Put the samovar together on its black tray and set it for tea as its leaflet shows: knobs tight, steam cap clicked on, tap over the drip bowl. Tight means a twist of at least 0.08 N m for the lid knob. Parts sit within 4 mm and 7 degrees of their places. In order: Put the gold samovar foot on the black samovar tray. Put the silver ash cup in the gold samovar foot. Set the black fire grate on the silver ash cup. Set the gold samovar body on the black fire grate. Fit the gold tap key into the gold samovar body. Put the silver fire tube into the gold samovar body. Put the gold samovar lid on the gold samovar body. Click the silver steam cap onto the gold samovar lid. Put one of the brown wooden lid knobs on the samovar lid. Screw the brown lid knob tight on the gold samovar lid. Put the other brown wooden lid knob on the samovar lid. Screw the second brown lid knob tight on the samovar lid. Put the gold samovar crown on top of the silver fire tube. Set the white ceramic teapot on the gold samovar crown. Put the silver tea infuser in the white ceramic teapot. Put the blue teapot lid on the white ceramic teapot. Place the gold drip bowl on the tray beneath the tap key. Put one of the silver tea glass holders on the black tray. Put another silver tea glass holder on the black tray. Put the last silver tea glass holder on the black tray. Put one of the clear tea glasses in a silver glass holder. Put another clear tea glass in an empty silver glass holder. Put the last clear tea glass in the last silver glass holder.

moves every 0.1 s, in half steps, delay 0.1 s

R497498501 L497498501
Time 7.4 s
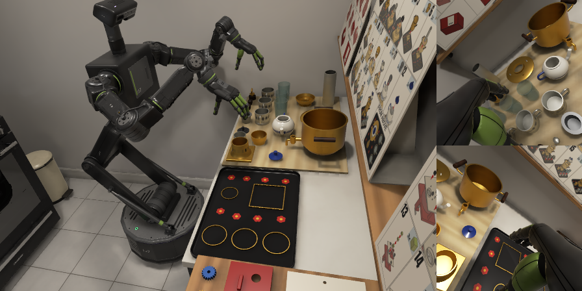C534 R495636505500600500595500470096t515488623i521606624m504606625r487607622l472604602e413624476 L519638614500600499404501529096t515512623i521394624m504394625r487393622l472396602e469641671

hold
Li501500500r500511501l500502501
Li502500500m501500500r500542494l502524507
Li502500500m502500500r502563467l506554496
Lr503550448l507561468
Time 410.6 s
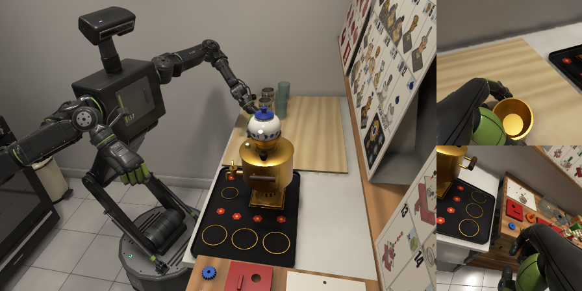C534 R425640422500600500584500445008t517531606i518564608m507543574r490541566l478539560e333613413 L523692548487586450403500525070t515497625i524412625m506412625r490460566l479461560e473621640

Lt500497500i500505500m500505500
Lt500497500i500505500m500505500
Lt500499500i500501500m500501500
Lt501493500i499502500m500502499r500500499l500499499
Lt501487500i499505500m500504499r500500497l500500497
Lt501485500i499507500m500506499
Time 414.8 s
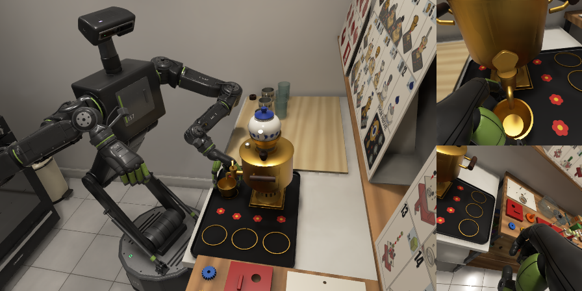C534 R425640421500600500584500445008t517531606i518564608m507543574r490541566l478539560e333613413 L486692470500586450400499499063t515495624i524417625m506416625r490457556l478459551e495646562

L507504499503498499500
L509508500
L504512502
L501510503
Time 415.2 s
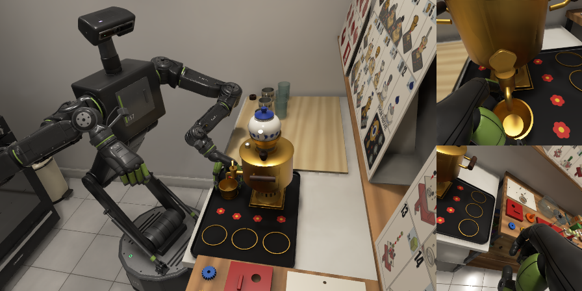C534 R425640421500600500584500445008t517531606i518564608m507543574r490541566l478539560e333613413 L487694470501587451400500498063t515495624i524417625m506416625r490457556l478459551e494647561

hold
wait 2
L499500502t500492500i499504500m500504500
Lt499500500i500500501m500500501
Lt500502500i500498500m500498500
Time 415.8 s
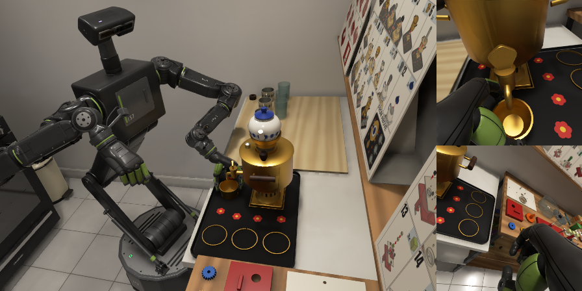C534 R425640421500600500584500445008t517531606i518564608m507543574r490541566l478539560e334613413 L487695470501587451400500498065t515495624i524416625m506416626r490457556l478459551e494647562

Lt500504500i500496500m500496500
L499500502t500507500i500490499m500491499r500501502l500501501
Lt500505500r500502506l501503503
Lt500501500i500495500m500495500r500501504l501502505
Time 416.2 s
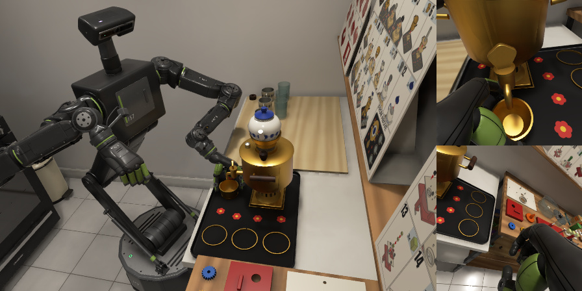C534 R425640421500600500584500445008t517531606i518564608m507543574r490541566l478539560e334613413 L487695470501587451400500498080t515502624i524407625m506408625r490459558l478460552e494647562

Lt500498500r500501503
Lr500501505l500500502
Ll500499503
Lr500500504
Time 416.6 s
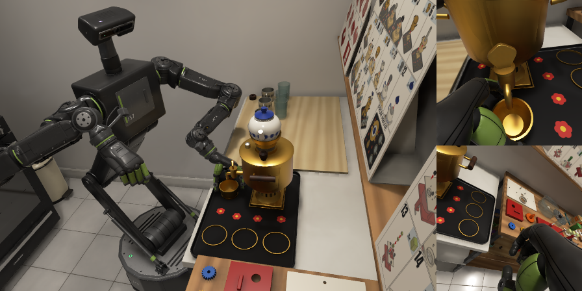C534 R425640421500600500584500445008t517531606i518564608m507543574r490541566l478539560e333613413 L487695470501587451400500498079t515500624i524406625m506406625r490460564l479461557e494647562

Ll500500502
Ll500500501
Ll500500501
Ll500500501
L500498504
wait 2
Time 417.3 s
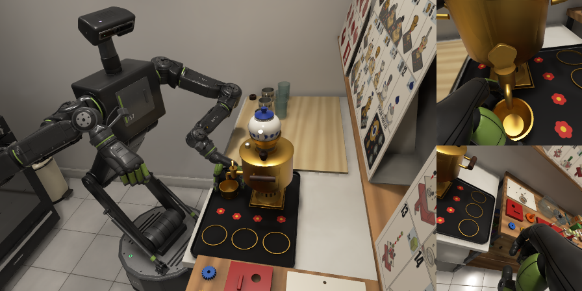C534 R425640421500600500584500445008t517531606i518564608m507543574r490541566l478539560e333613413 L487695470501587451400500498079t515500624i524406625m506406625r490460566l478461559e494647562

hold
L498494523
L498488549
L497480575e516486562
L500472590t500501500i500499500m500499500e517478575
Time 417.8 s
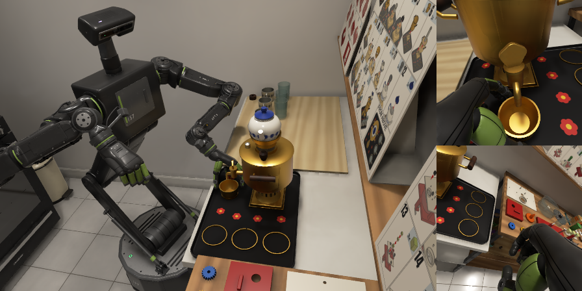C534 R425640421500600500584500445008t517531606i518564608m507543574r490541566l478539560e333613413 L487694476501587451400500498079t515500624i524406625m506406625r490460566l478461559e496646570

L507454588502500501500e516466577
L517442580504500502500e512460576
L526452584506498501500e506460584
L532470595508496501500e497462595
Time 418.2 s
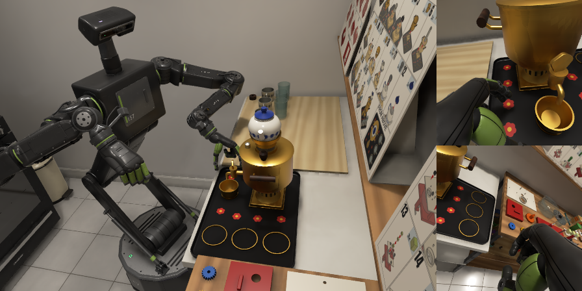C534 R425640422500600500584500445008t517531606i518564608m507543574r490541566l478539560e333613413 L490684495501588452400500498081t515501624i524406625m506406625r490460566l478461559e499638587

L535478603508496501500e487460604
L535482603511496500500
L535484603511496500500
L536486601509496500500
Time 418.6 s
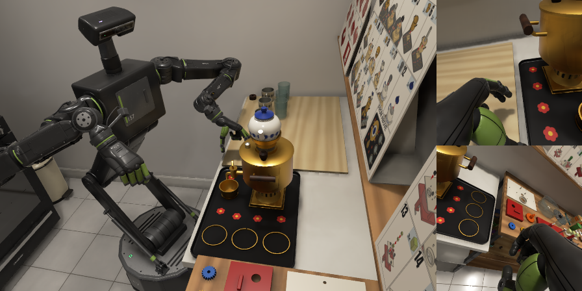C534 R425640422500600500584500445008t517531606i518564608m507543574r490541566l478539560e333613413 L497680517502591458400500494081t515501624i524406625m506405625r490460566l478461559e494630610

L534484601508494501500
L533484602510494502500
L536484601511496500500
L536484601509496500500
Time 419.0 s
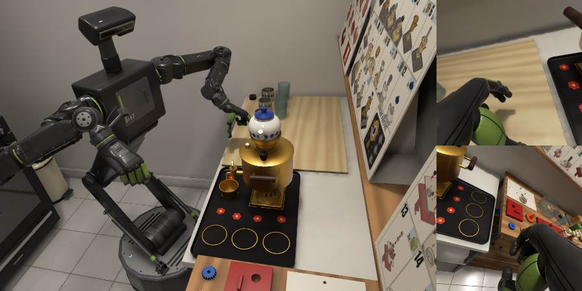C534 R425640422500600500584500445008t517531606i518564608m507543574r490541566l478539560e333613413 L505677539503594465400499491081t515501624i524406625m506405625r490460566l478461559e482623632

L536484601508496501500
L534484601510496502500
L536484601510496502500
L537484600509494500500e428480544
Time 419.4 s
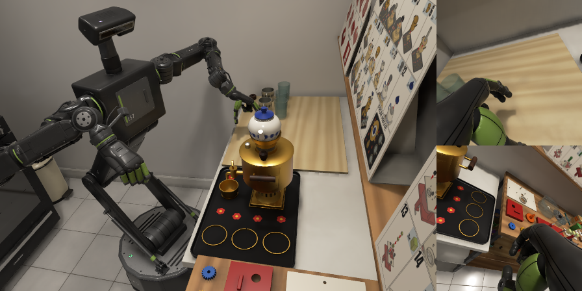C534 R425640422500600500584500445008t517531606i518564608m507543574r490541566l478539560e333613413 L513674561503596471401499488081t515501624i524406625m506405625r490460566l478461559e465615646

L537484600509494500500e428486538
L535484599508496501500
L535484599510496502500
L537484600510496502500
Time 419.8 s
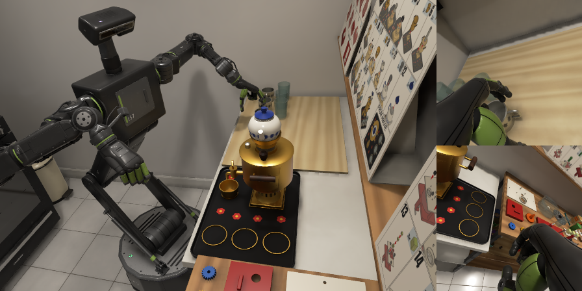C534 R425640422500600500584500445008t517531606i518564608m507543574r490541566l478539560e333613413 L521671583503597477401499484081t515501624i524406625m506405625r490460566l478461559e451612653

L537484600510496502500
L537484600510494502500e470494509
L537486600511494500500e475496506
L537486600509496500500e481496504
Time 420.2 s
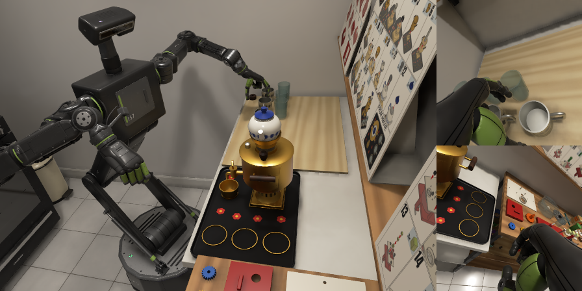C534 R425640422500600500584499445008t517531606i518564608m507543574r490541566l478539560e333613413 L529668605502599485402499480081t515501624i524406625m506405625r490460566l478461559e443610655

L535484599508496501500e485496504
L536482601510496502500e496496500
L537486600510496502500e503498499
L538488598510494502500e510504498
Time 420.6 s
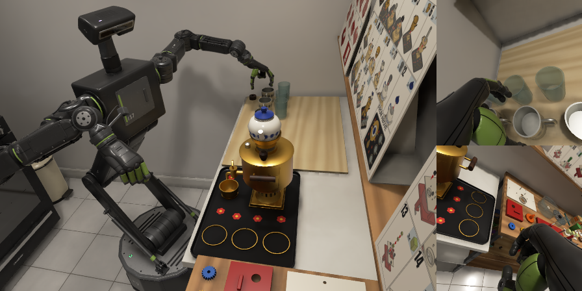C534 R425640422500600500584500445008t517531606i518564608m507543574r490541566l478539560e334613413 L537665627501600491403499478081t515501624i524406625m506405625r490460566l478461559e442610656

L538496598511494500500
L534514592510496502500
L524534565508496501500
L513544534506496501500
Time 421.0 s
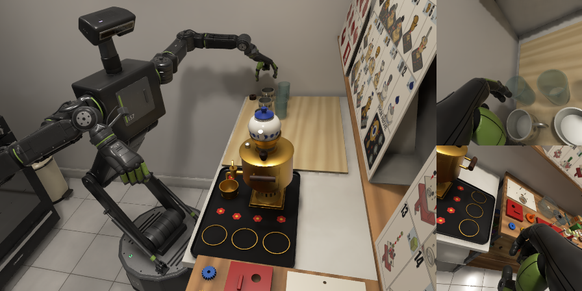C534 R425640422500600499584499445008t517531606i518564608m507543574r490541566l478539560e334613413 L544666648499600498403499474081t515501624i524405625m506405625r490460566l478461559e446610654

L503528512504498500500
L499508502
hold
hold
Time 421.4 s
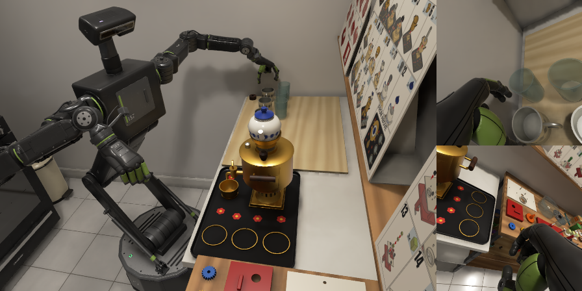C534 R425640422500600499584499445008t517531606i518564608m507543574r490541566l478539560e334613413 L545672651499600500404499473081t515501624i524405625m506405625r490460566l478461559e447610654

hold
hold
L500498496
L501498494
hold
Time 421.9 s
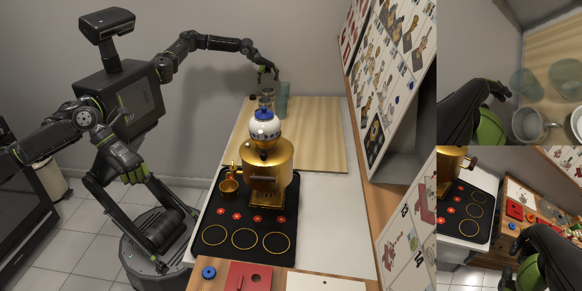C534 R425640422500600499584499445008t517531606i518564608m507543574r490541566l478539560e334613413 L545672650499600500404499473081t515501624i524405625m506405625r490460566l478461559e447610654

hold
hold
L498520499
L497542501499500497500
L497558501
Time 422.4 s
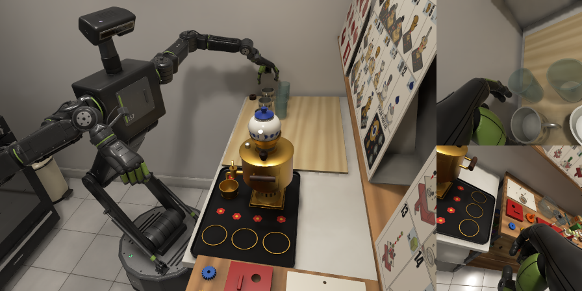C534 R425640422500600499584499445008t517531606i518564608m507543574r490541566l478539560e334613413 L545673650499600500404499473081t515501624i524405625m506405625r490460566l478461559e448610654

L500560500498500499500
L501552498
L499536497
L498516499
